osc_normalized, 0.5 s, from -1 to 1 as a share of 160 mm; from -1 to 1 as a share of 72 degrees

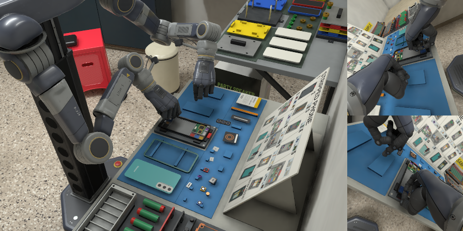R 348 52 20, 3 0 -100, 100 0 3, 0, tips 17 36 106, 19 54 108, 7 44 63, -10 42 56, -22 41 51. L 408 163 49, -6 -8 -99, -35 94 -5, 0, tips 21 -44 80, 17 -48 125, 6 -43 74, -10 -40 66, -22 -39 60. Base. Camera 798 -706 834, -36 64 -67, 89 46 -5

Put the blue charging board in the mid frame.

[0.009, 0.007, -0.030, 0.010, 0.016, -0.054, 1.00, 0.000, 0.000, 0.000, 0.000, 0.000, 0.000, 0.000, 0.000, 0.000, 0.000, 0.000, 0.000, 0.000, 0.000, 0.000, 0.000, 0.000, 0.000, 0.000, 0.000, 0.000, 1.00, 0.000, 0.000, 0.000, 0.000, 0.000, 0.000, 0.000, 0.000, 0.000, 0.000, 0.000, 0.000, 0.000, 0.000, 0.000, 0.000, 0.000, 0.000]
